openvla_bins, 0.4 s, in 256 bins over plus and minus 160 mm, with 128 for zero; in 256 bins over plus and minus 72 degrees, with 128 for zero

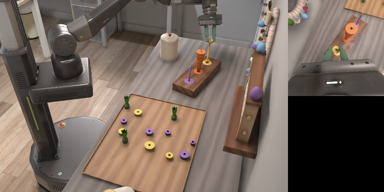R 337 -286 1501, 5 100 8, -100 5 -4, 23. Base. Camera 934, -1 -77 -64

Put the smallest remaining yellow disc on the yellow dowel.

128 146 143 128 128 128 3 128 128 128
